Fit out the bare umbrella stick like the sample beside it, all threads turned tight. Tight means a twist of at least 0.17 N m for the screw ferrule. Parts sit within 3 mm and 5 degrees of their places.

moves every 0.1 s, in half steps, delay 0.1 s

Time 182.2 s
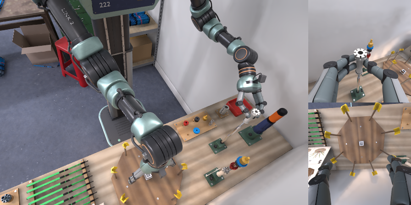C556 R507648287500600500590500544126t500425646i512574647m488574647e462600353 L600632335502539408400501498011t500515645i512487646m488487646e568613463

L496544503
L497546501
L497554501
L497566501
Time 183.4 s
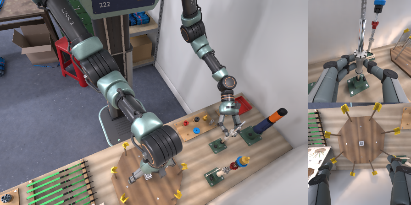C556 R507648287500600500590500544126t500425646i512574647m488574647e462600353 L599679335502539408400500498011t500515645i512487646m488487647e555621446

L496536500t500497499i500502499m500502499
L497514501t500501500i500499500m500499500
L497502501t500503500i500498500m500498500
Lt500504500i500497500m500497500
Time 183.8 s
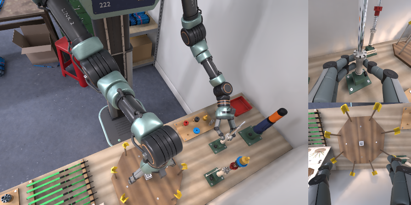C556 R507649287500600500590500544126t500425646i512574647m488574647e462600353 L599686335502539408400500498014t500516645i512485647m488485647e555621442

Lt500504500i500496500m500496500
Lt500505500i500493500m500494500
Lt500504500i500495500
Lt500503500
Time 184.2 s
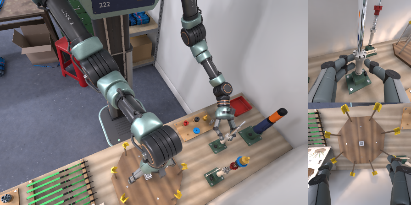C556 R507649287500600500590500544126t500425646i512574647m488574647e462600353 L599686335502539408400500498022t500520645i512482647m488481647e555621442

hold
L501498503
hold
L499496502
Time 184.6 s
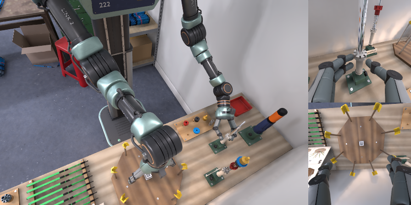C556 R507648287500600500590500544126t500425646i512574647m488574647e462600353 L600686335502539408400500498028t500523645i512478647m488478647e555621442

hold
hold
L496498529
L493498560500498500500
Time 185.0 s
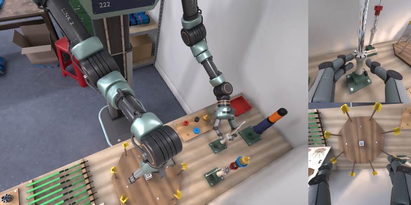C556 R507649287500600500590500544126t500425646i512574647m488574647e462600353 L599686337502539408400500498028t500523645i512478647m488478647e555621444

L489502589500488500500
L483504604500476500500
L474514613500466500500
L468516606500462500500
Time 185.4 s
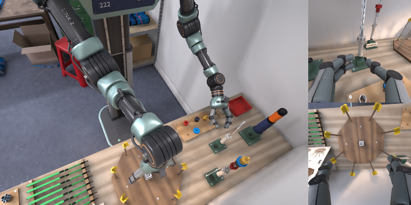C556 R507648287500600500590500544126t500425646i512574647m488574647e462600353 L598687354512540409401500487028t500523645i512478647m488478647e551622459

L465522590500466500500
L467522571500476500500
L473522554500484500500
L480518537500490500500
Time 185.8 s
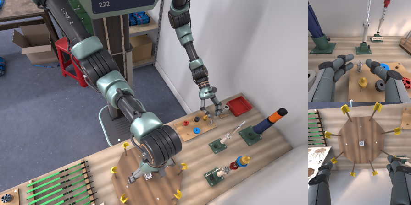C556 R507648287500600500590500544126t500425646i512574647m488574647e462599352 L591692373531541414406500465028t500523645i512478647m488478647e539620476

L489514521
L494508508
L497504501
hold
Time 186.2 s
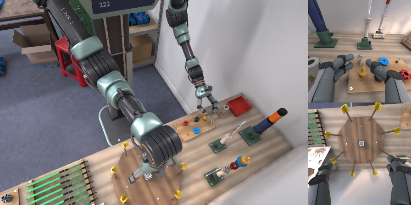C556 R507648287500600500590500544126t500425646i512574647m488574647e462599352 L590695375533541415407500463028t500523645i512478647m488478647e537620477

hold
hold
L505510482501500498500
L513522464t500499500i500501500m500501500
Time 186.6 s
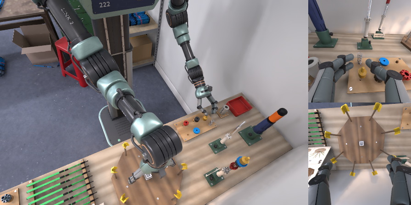C556 R507648287500600500590500544126t500425646i512574647m488574647e462600352 L590695375533541415407500464028t500523645i512478647m488478647e537620477

L517528452t500496499i500504499m500504499
L515526458t500497500i500504500m500504500
L509516475t500495500i500505500m500505500
L503506490i500504500m500505500
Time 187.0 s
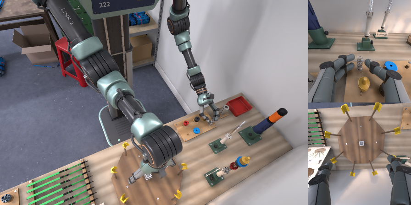C556 R507649287500600500590500544126t500425646i512574647m488574647e462599352 L594701366534541415407501464022t500520645i512481647m488481647e539624465

L498500499t500496500i500505500m500505500
Lt500496500i500505500m500505500
Lt500496500i500505500m500505500
Lt500498500i500505500m500502500
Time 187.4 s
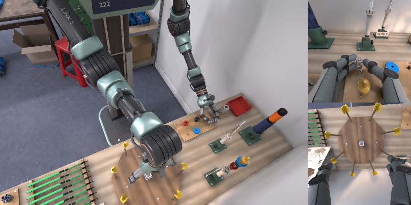C556 R507648288500600500590500544126t500425646i512574647m488574647e462600353 L594701366534541415407501464012t500516646i512487647m488486647e539624463

Lt500499500i500501500
Lt500496498i500502498m500504498
L499496502t500492497i500504498m500506498
L499478502t500491496i500506497m500507497
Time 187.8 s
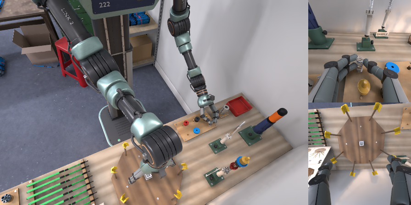C556 R507648287500600500590500544126t500425646i512574647m488574647e462600352 L594701366534541415407501464011t500515645i512488646m488487647e539624463

L498458499
L497452496500502500500i500506498m500508497
L499454493
L500456491500502500500t500494498i500502499
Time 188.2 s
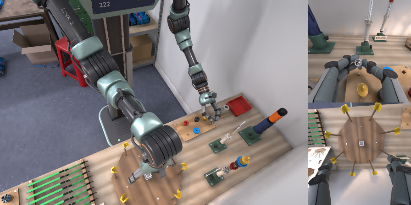C556 R507648287500600500590500544126t500425646i512574647m488574647e462600352 L594694365533541415407500464007t500513644i512491645m488487647e539623468

L500458491i500501500m500509497
L499458493500502500500
L499458493
L500460491500504500500
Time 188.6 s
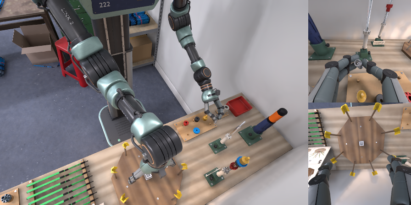C556 R507649287500600500590500544126t500425646i512574647m488574647e462600352 L594685363532541415406501465007t500512644i512491646m488487647e541621473

L501462489502504501500
L501464489
L500464491502502501500
L500464491502504501500
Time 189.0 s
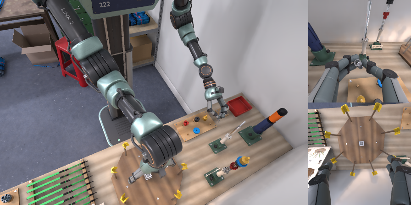C556 R507648287500600500590500544126t500425646i512574647m488574647e462600352 L595679361530542414406501467007t500512644i512491646m488487647e542620474

L500456487502506501500
L503430477502508501500
L506402467504512500500
L507388461504514500500
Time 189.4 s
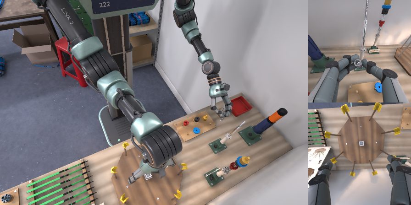C556 R507648287500600500590500544126t500425646i512574647m488574647e462600352 L596664356524544414404501474007t500512644i512491646m488487647e550617476

L509388457504514502500m500510496
L508386455504514502500
L508388452506514501500
L508392447504514500500
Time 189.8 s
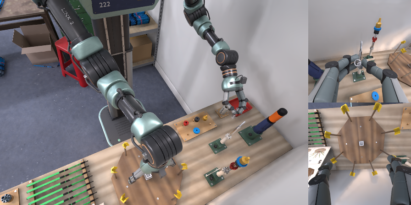C556 R507649287500600500590500544126t500425646i512574647m488574647e462600352 L597645348516547413402501482007t500512644i512491646m488487647e560614475

L508406447504512500500
L507442454502508501500
L504470459
L502498476500502500500
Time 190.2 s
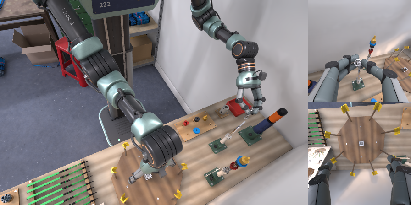C556 R507649287500600500590500544126t500425646i512574647m488574647e462600353 L600629336510549414401500489007t500512644i512491646m488487647e568613462

L498508490
L498510499
L498504499
hold
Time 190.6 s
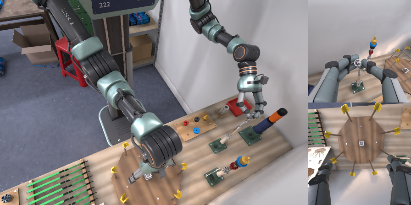C556 R507648287500600500590500544126t500425646i512574647m488574647e462600353 L600631335509550414401501490007t500512644i512491646m488487647e567614459

L497498501
hold
Lt500495499m500511496
hold
hold
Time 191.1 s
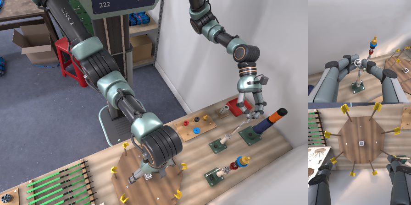C556 R507648287500600500590500544126t500425646i512574647m488574647e462600353 L600631335509549414401501490007t500513645i512491646m488487647e567614459

hold
L496498500
hold
hold
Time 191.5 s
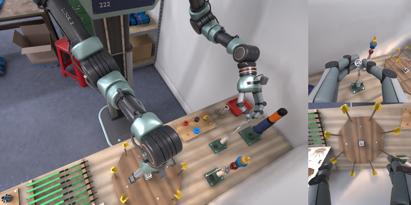C556 R507648287500600500590500544126t500425646i512574647m488574647e462600353 L600631335509549414401501490007t500513645i512491646m488487647e567614459

L496496503503500499500
L496492500508500498500
L496488498514498494500
L495490497523496492500
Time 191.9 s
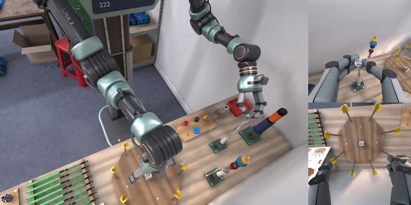C556 R507648287500600500590500544126t500425646i512574647m488574647e462600353 L600631334510552415401502490007t500513645i512491646m488487647e567615458

L495492497528496490500
L495494497531498489500
L495498497528498490500i500500501m500510495
L495500497523498492500
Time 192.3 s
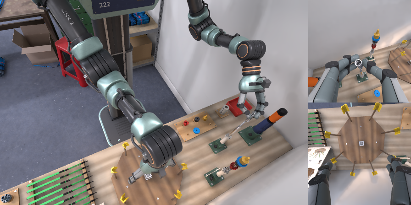C556 R507649287500600500590500544126t500425646i512574647m488574647e462600353 L599630334516567427401511489007t500513645i512491646m488487647e565617449

L495502497516498495500
L496500500508498498500
Li500501499
L499498502501500498500
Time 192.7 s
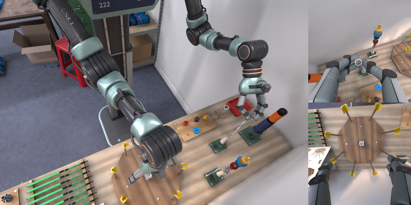C556 R507649287500600500590500544126t500425646i512574647m488574647e462600353 L599631334519573434402516489007t500513645i512491647m488488646e561618441

hold
hold
hold
L496508503498500499500
L496522503496500500500
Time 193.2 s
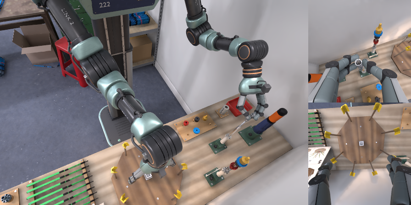C556 R507649287500600500590500544126t500425646i512574647m488574647e462600353 L599631333519573435402516489007t500513645i512491646m488488646e561618441

L496536503492500498500
L498542504490500497500
L498544504492500498500
L497548501494500499500
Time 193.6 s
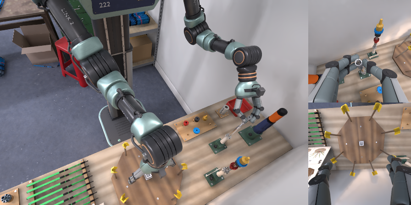C556 R507648287500600500590500544126t500425646i512574647m488574647e462600353 L599638334520570431402517488007t500513645i512491646m488488646e558620445

L497560501
L497570501498500499500
L497584501
L496588503
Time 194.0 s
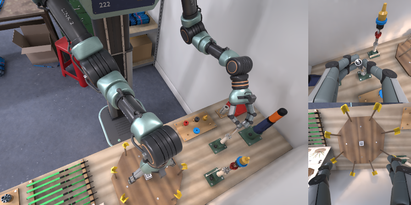C556 R507649287500600500590500544126t500425646i512574647m488574647e462600353 L599650333520568429402517488007t500513645i512491646m488488646e554622447

L496582503
L497562501t500495498m500507498
L497536501t500498499m500502499
L497514501t500501500i500499500m500499500
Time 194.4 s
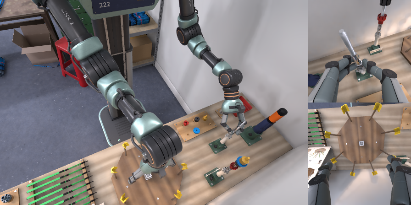C556 R507648287500600500590500544126t500425646i512574647m488574647e462600353 L599667334520568429402517488007t500513645i512491646m488487646e550623446

L497502501t500502500i500498500m500498500
Lt500504500i500496500m500497500
Lt500505500i500495500m500496500
Lt500507500i500490500m500493500
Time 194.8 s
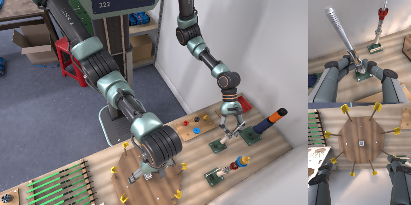C556 R507648287500600500590500544126t500425646i512574647m488574647e462600353 L599669334520568429402517488013t500516645i512488646m488484647e549623445

Lm500495500
Lt500504500
hold
hold
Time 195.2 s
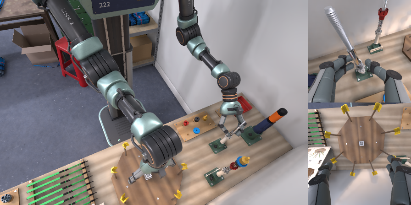C556 R507649287500600500590500544126t500425646i512574647m488574647e462600353 L599669333520568429402517488025t500522645i512480646m488479647e549623445

L499498506
L500498530i500499500
L499498556
L497500578510510503500
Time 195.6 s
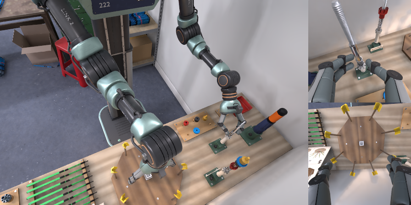C556 R507649287500600500590500544126t500425646i512574647m488574647e462600353 L599669337520568429402517488027t500523645i512479646m488479647e550623447

L491502588520520506500t500504500i500496500m500496500
L485506583527526505500
L475514568528526506500t500503500
L465516552529526504500
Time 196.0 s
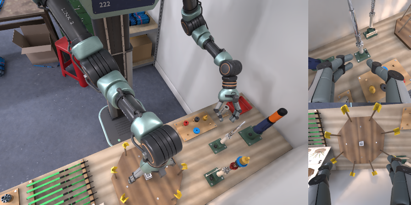C556 R508648288500600500590500544126t500425646i512574647m488574647e462600353 L596671355507579439401514506034t500526645i512475646m488476647e558619463

L459520544532526504500
L453522534531526501500
L448522525530526500500
L446524516530526498500
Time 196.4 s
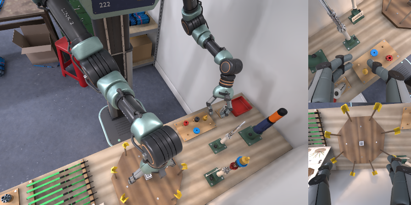C556 R507648287500600500590500544126t500425646i512574647m488574647e462600352 L587677363497590457404509527034t500526645i512475646m488475647e555620461

L444526511530526495500
L443528506530526495500
L440528502531526494500
L437530498530526491500
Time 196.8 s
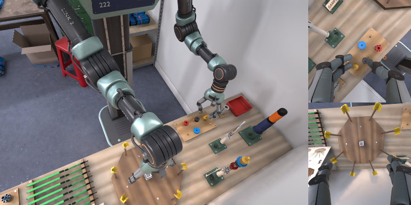C556 R507649287500600500590500544126t500425646i512574647m488574647e462600353 L576683365494597479411505546034t500526645i512475646m488475647e544625450

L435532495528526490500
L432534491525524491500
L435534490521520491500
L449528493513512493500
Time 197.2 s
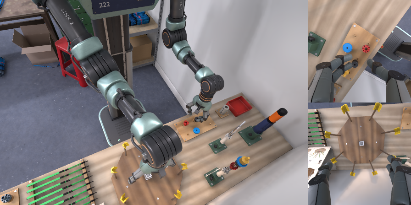C556 R507649287500600500590500544126t500425646i512574647m488574647e462600353 L563690364498600497420501561034t500526645i512475646m488475647e528626438

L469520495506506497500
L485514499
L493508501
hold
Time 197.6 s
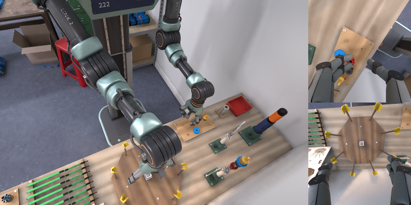C556 R507649287500600500590500544126t500425646i512574647m488574647e462600353 L558693363500600500422500563034t500526645i512475646m488475647e524626435

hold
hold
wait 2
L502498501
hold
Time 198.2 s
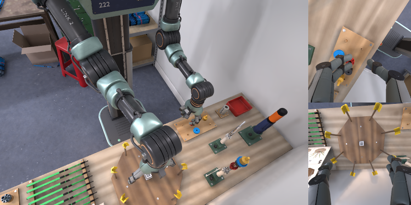C556 R507649287500600500590500544126t500425646i512574647m488574647e462600353 L558694363500600500422500563034t500526645i512475646m488475647e524626435

hold
hold
L504498502500492500500
L509498500500482500500
L513498500500474500500
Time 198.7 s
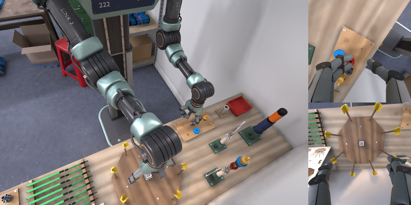C556 R507649287500600500590500544126t500425646i512574647m488574647e462600353 L559694363500600500421500561034t500526645i512475646m488475647e525626435

L513498500500468500500m500501500
L512498502500464500500
L512498502500464500500
L513496500501466498500
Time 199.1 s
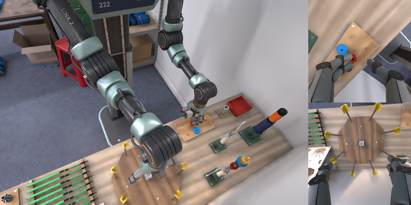C556 R507649287500600500590500544126t500425646i512574647m488574647e462600353 L562694363500600500410500543034t500526645i512475646m488475647e527626435

L513496500501466498500
L513494500500470500500
L515494501500478500500
L513498500500488500500
